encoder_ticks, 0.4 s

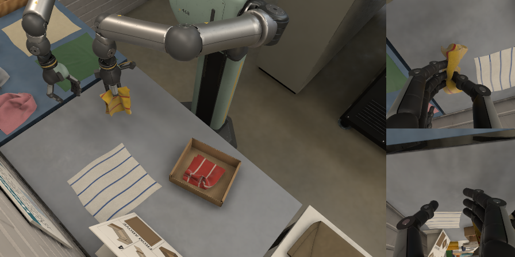R joints 99 52 -117 89 -58 19 -45, 573 -295 140, 3 31 -95, -99 10 0, 49, tips 0 -34 145, 23 33 147, 0 33 146, -23 33 147. L joints 107 -12 -109 82 -71 19 62, 463 -134 202, 0 1 -100, 53 85 1, 0, tips 0 9 143, 23 -13 147, 0 -9 148, -23 -13 147. Torso joints 790. Base. Camera 903 499 1202, -44 -26 -86, -62 78 8
3178,2638,721,3056,1386,2265,1538,49,0,-34,145,23,33,147,0,33,146,-23,33,147,3261,1914,812,2986,1244,2259,2757,0,0,9,143,23,-13,147,0,-9,148,-23,-13,147,790,0,0,2048

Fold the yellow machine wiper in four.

3149,2695,748,3061,1441,2343,1500,50,0,-34,145,23,33,147,0,33,146,-23,33,147,3305,1930,792,3009,1275,2296,2603,0,0,-2,138,23,-13,147,0,5,142,-23,-12,147,790,0,0,2048
